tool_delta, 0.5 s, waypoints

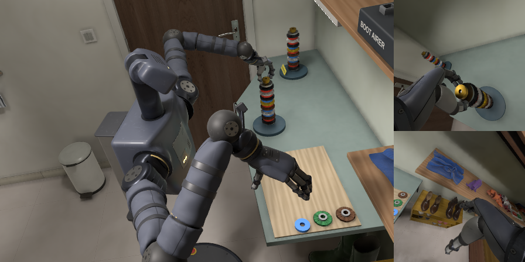R 78 675 590, 0 100 0, 98 0 -22, 96, tips 15 -12 123, 21 106 124, 4 106 125, -13 107 122, -28 104 102. L 162 961 1519, 0 100 0, -77 0 -64, 45, tips 15 -17 124, 23 -76 125, 6 -77 125, -10 -41 66, -21 -39 60. Camera 1256, -11 62 77, 98 18 0

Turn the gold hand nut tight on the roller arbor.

R500501500 L500499499500500429490t500495500i500504500m500505500r500500500l500500500
